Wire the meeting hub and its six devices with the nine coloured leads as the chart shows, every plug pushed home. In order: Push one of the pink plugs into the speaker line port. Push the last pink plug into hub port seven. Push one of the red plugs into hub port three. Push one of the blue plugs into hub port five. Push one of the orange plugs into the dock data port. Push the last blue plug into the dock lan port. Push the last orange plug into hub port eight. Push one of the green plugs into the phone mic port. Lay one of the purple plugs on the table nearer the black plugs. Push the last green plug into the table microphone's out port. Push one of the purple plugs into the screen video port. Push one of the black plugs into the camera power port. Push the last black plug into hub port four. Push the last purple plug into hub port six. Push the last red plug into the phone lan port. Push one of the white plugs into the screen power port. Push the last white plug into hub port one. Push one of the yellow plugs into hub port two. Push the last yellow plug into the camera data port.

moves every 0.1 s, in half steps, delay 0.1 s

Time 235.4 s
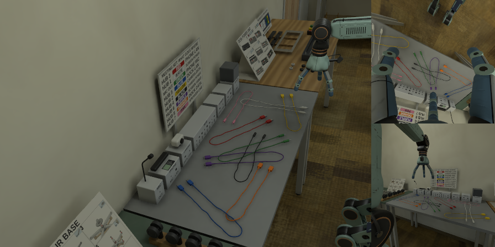C533 R619704615499600500453500412142t500418647i571541647m429541647e701643585

hold
R500496500
R500484500e500486500
R500470500e500470500
R498456501e502460499
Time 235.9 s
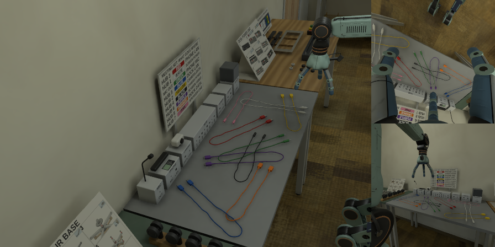C533 R619701615499600500453500412142t500418647i571541647m429541647e701640585

R498448501e500460500
R500450500e500460500
R500458500e502458499
R500458500e500458500
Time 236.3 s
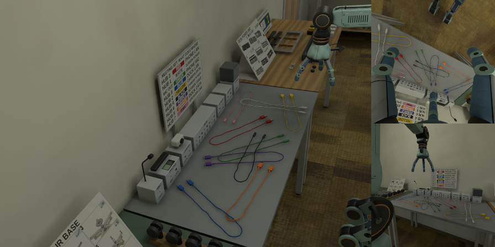C533 R619690615499600500453500412142t500418647i571541647m429541647e701631585

R498456501e502456499
R498458501e502454499
R500458500500500500500e502452499
R500458500e502452499
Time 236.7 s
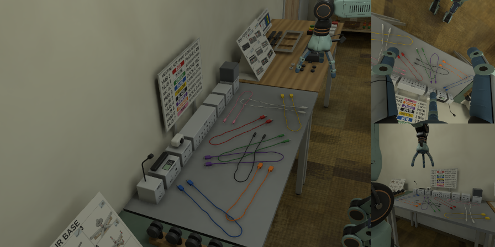C533 R619681615499600500453500412142t500418647i571541647m429541647e701622585

R501462502e502452499
R501474502e500454500
R500490500e500470500
hold
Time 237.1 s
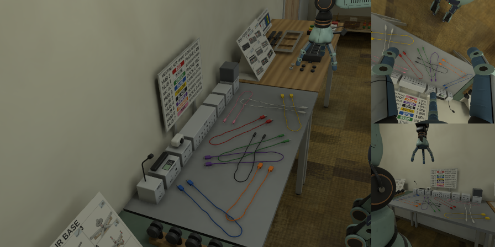C533 R619675615499600500453500412142t500418647i571541647m429541647e701612584

hold
hold
R502496499
hold
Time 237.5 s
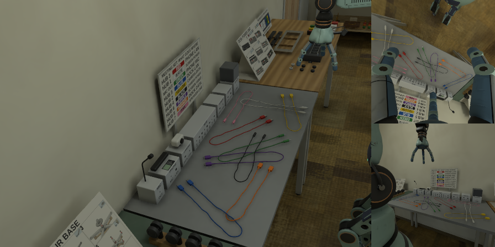C533 R620675615499600500453500412142t500418647i571541647m429541647e701613584

B505501501
B514504502
B527508503
B539511505
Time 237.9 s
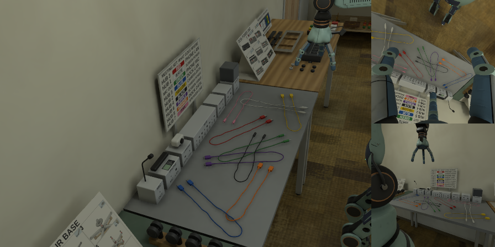C533 R615675615498600500453500412142t500418647i571541647m429541647e695613586

B549514506
B555516507
B559517508
B560517508
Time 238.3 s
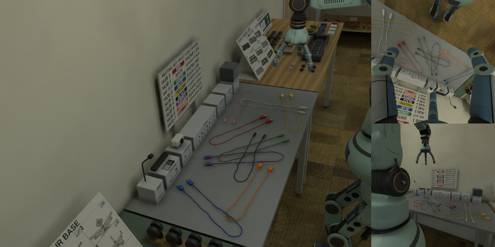C533 R589675619499600500455500411142t500418647i571541647m429541647e672613591

B558516507
B553514507
B546513506
B535510505
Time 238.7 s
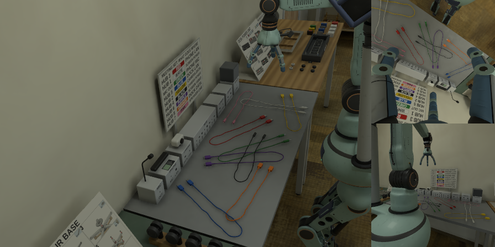C533 R564675622499600500457500410142t500418647i571541647m429541647e648613595

B523507503
B510503501
hold
hold
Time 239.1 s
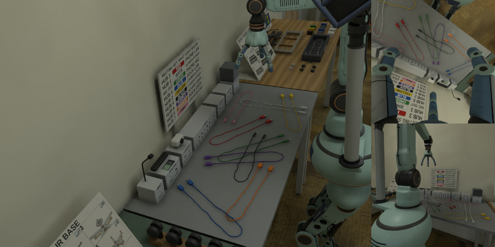C533 R558675622499600500458500409142t500418647i571541647m429541647e641613596

hold
hold
hold
hold
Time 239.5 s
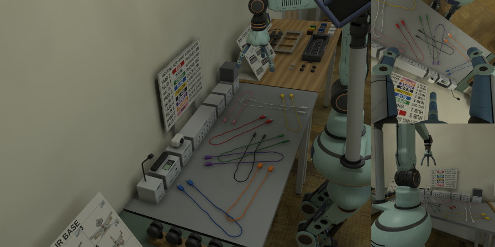C533 R559675622499600500458500409142t500418647i571541647m429541647e642613596

hold
hold
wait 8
R499504503500502500500t500509500i492495500m508495500
R498508507498504501500t500512500i490494500m510494500
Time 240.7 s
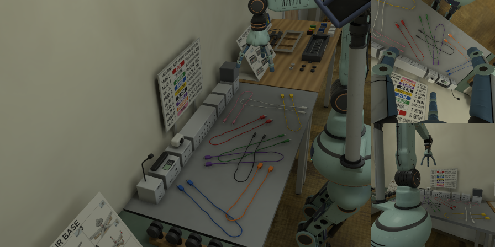C533 R558675622499600500457500409142t500419647i570541647m430541647e642613596

R498514511496506500500t500511500i491495500m509495500
R497520516495510498500t500508499i491495499m509495499
R495528521495512498500t500506500i491495500m509495500
R495534526495514498500t500505500i491495500m509495500
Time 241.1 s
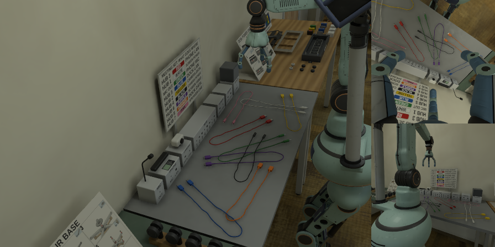C533 R558679625500600497452497412116t500433647i557533647m443533647e639613597

R495542532492518496500t500506500i490494500m510494500
R493548537490520495500t500507500i490494500m510494500
R491554540492520495500t500508500i490494500m510494500
R489554540492518495500t500508500i490494498m510494498
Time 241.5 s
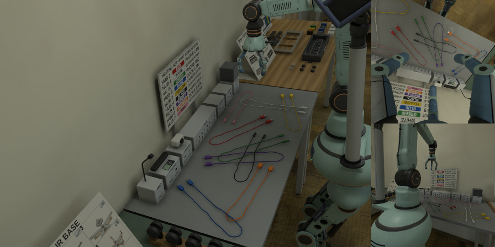C533 R557688632502600490441494420093t500441647i545526647m455526647e631614601

R492554541492518495500t500508500i490494494m510494494
R490556542492518495500t500508500i490494490m510494490
R492556541492518495500t500508500i489494488m511494488
R492556541492518496500t500512494i490495492m510495492
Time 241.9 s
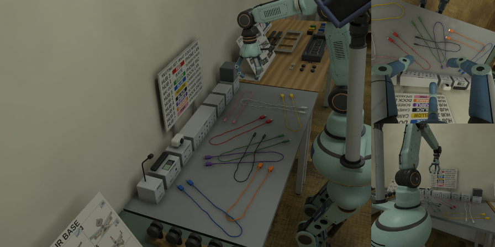C533 R555700641505598483430491429066t500451647i532518639m468518639e621617608

R492556541492518496500t500512490i491495495m509495495
R492556541492518496500t500512488i492495499m508495499
R492556541492518496500t500511491i495497499m505497499
R492556541493516498500t500509495i496497500m504497500
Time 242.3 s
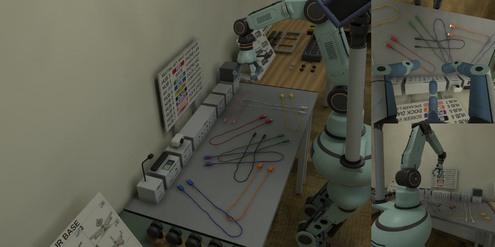C533 R553712650505597476421489440039t500467636i521512633m479512633e613621616

R492558541495516498500t500507498
R492556541495516498500t500505500i498499500m502499500
R491556540494516500500t500504500
R491556540496516500500t500503500
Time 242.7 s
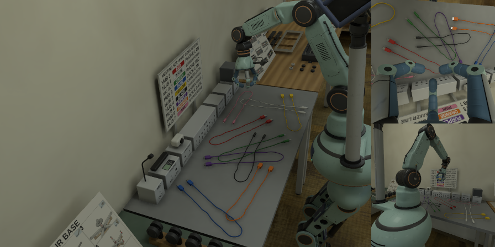C533 R551725659503595470414488451028t500476633i518510633m482510633e605627626

R491556540496514500500t500504499i496498498m504498498
R493556539496514500500t500502500i499500500m501500500
R493556539496516501500t500502499i497498498m503498498
R493556539496516501500t500500501i502501501m498501501
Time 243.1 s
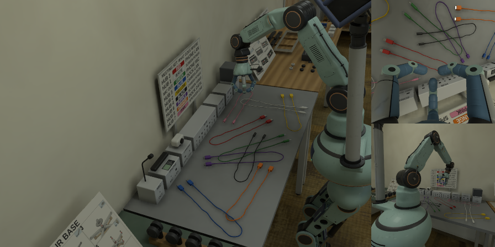C533 R549737667500594466409486461023t500479632i516509632m484509632e600635636

R493556539498514501500
R491558540498514501500
R491558540499514503500
R493558539499514503500
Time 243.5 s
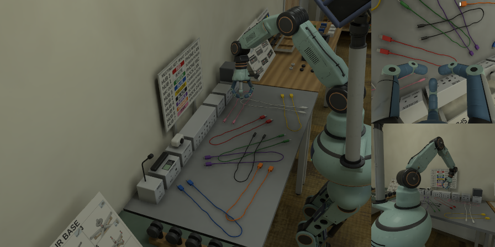C533 R547750676496593464405485471025t500479633i517510632m482510632e596644645

R493558537499514503500
R493558537499514503500
R493558537499514503500
R493560537500514504500
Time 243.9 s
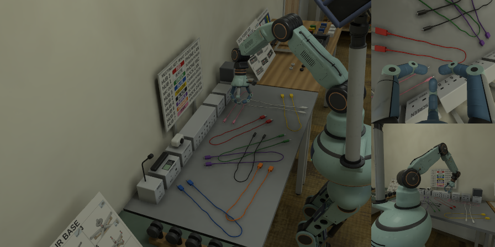C533 R545762684491592463403483482025t500479633i518510633m482510633e593654653

R492560535500514504500
R493558533500514504500
R493556528501514504500
R494552524501512502500
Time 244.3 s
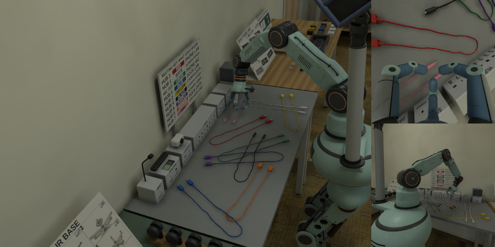C533 R544775692485592463402481492025t500479633i518510633m482510633e592664660

R494546519501510502500
R495538510501508502500
R497530503
R496522500498502501500
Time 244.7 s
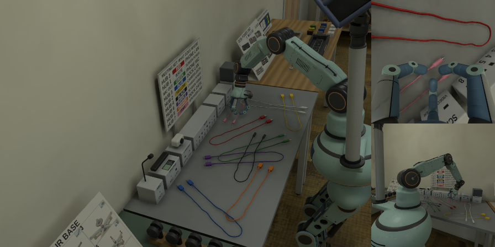C533 R542784695482592464402480498025t500479633i518510633m482510633e591671663

R497514497
hold
hold
R500500500
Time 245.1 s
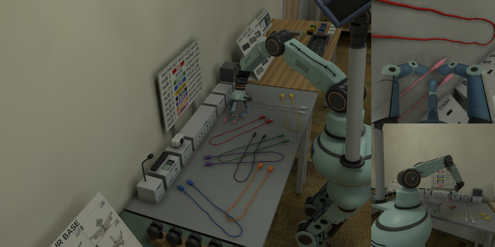C533 R542787695481591464402479499025t500479633i518510633m482510633e591673663

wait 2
R499504496
R495508493500498500500
R492512490
R490514491502496499500
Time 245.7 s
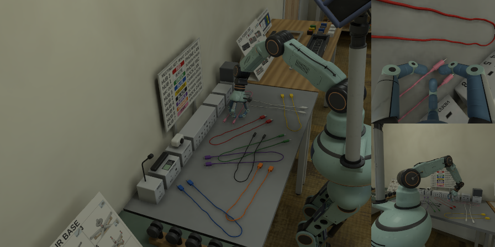C533 R541788694481591463402479498025t500479633i518510633m482510633e590674663

R492516490
R493516492500498500500
R496514495
R497512499t500506500i496498500m504498500
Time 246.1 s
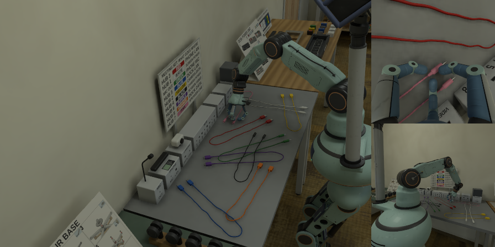C533 R539792692482591463402480496025t500479633i518510633m482510633e588676663

R500510500
Rt500505500i496497500m504497500
R503506501t500504499i496498500m504497500
Rt500504499i496498500m504497500
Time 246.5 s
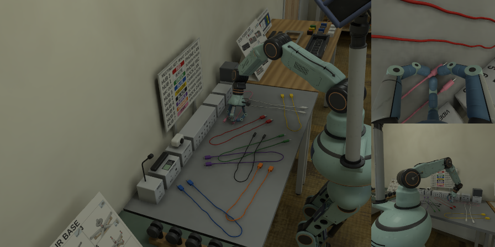C533 R539792692482591463402479496015t500486633i515509632m487507633e588677663

Rt500504500i496498501m505498500
R500508500t500504500m505498500
Rt500504500m500500499
Rt500502500i500500501
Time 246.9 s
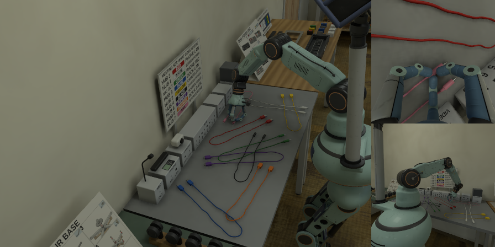C533 R539792692482591463402479496009t500490633i513508632m489506633e588677663

Rt500503497i496497498m506496495
R500506500t500506494i491494494m512493492
R500498500t500509492i488492491m515491489
R499490498t500509493i490494494
R499482498t500507496i496498499m510492492
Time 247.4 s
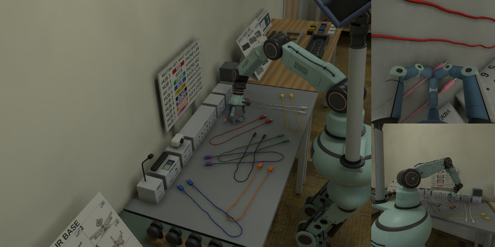C533 R539792692482591463402480496002t500491631i507504627m492507632e588676663

R500480500t500506496i498499500m509493493
R501478502
R500478500t500507496
R500480500
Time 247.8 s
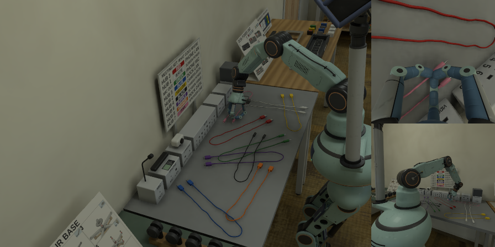C533 R539788692482591464402480496002t500491632i507504627m493506633e589673662

R500484500
R500490500i497498499m509492492
R500494500
hold
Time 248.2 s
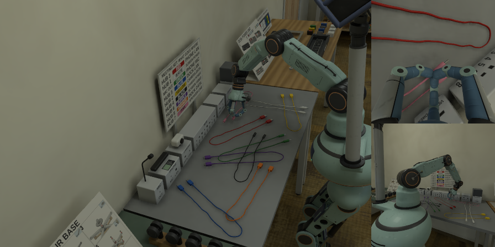C533 R539785692482591464402480496001t500492632i507504628m493507633e589671661

hold
hold
R500492500
R500480500502502499500
R503466503503506501500
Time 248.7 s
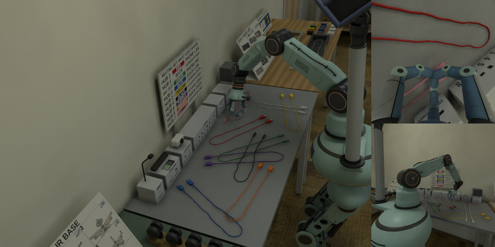C533 R539783692482591464402480497001t500492632i507504628m493507633e590669661

R506456511503512501500
R513454523504522499500
R520456535504532499500
R528462552504542499500
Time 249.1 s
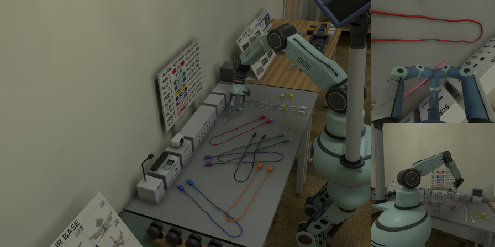C533 R541774696478592469402480509001t500492632i507504628m493507633e594661659

R535468564501548497500
R538476573501552497500t500508495i496498498m510491491
R541482581502554499500
R542490585502554499500t500509494i494497497m512491490
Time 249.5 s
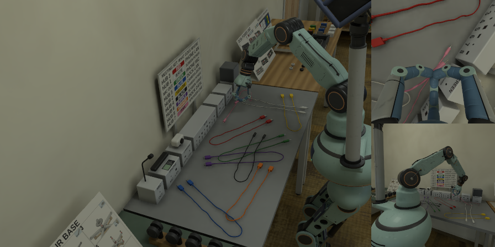C533 R549768710470593480412481543001t500492632i507504628m493507633e602658662

R543496586503554501500t500510493i493496496m513490489
R542502589501554502500i492495495m514489488
R543504591501554504500t500511492
R541512593501554504500
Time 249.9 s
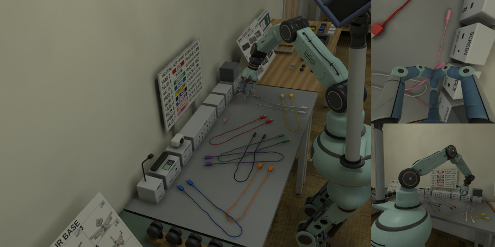C533 R558767730463593494436480574001t500492633i506504629m493507634e609661668

R540516594502552506500
R537522593501552508500
R532528591501550508500
R526534586501546508500
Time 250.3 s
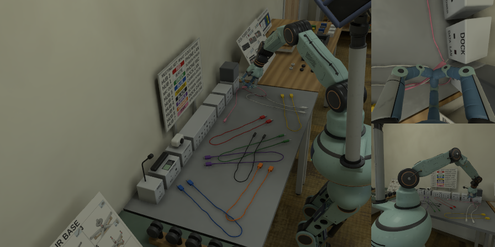C533 R566771751459591509471478593001t500492633i506504629m493507634e614670675

R517536575501540508500
R505538560502534510500
R492538548504526509500
R485530533504514505500
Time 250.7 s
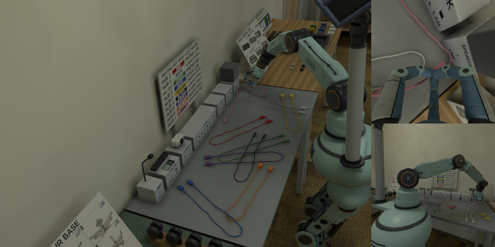C533 R569778766457588521500477597001t500492633i506504629m493507634e616683680

R480522520503506503500
R485514510503502503500t500510493i494496496m513490489
R491508504t500508494i496497497m511491490
hold
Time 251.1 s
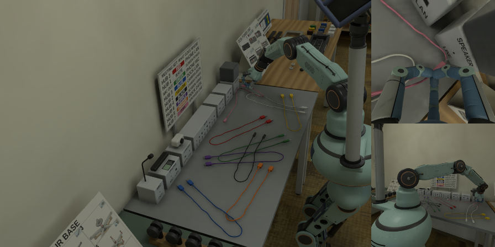C533 R566783770456587524505476597001t500492633i506504629m493507634e614688681

Ri495497497
hold
hold
hold
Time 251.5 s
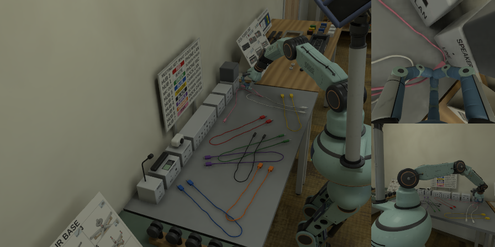C533 R566783770456587524505475597001t500492633i506504629m493507634e614688681

R494500502
R489500506
R486500507501500497500
R488500507
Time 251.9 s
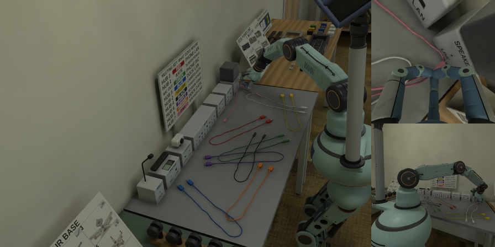C533 R564783771457587524505475597001t500492633i506503629m493507634e613690681

R489498506
R491500505
R491502504
R491500504
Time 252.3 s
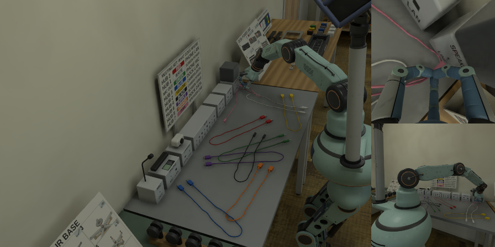C533 R562783772457587525505475597001t500492633i506503629m493507634e613693681

R493500503
hold
hold
Rt500510493i494497496m512490489
Rt500511492i492496494m514489487
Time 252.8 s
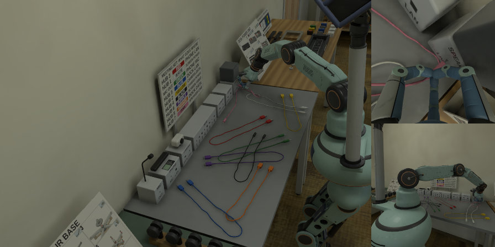C533 R561783773457587525505475597001t500492633i506504629m493507634e612694681

R495498504i492495494m515489487
R491498505
R489498504
R491498504
R489498504
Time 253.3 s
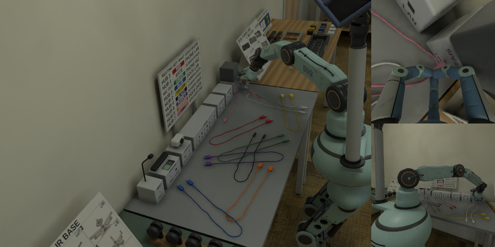C533 R560782773457587525504475597000t500492633i506503629m493507634e612695682

R487500505
R486500507
R482500509
R498502501t500512491i492496493m515489486
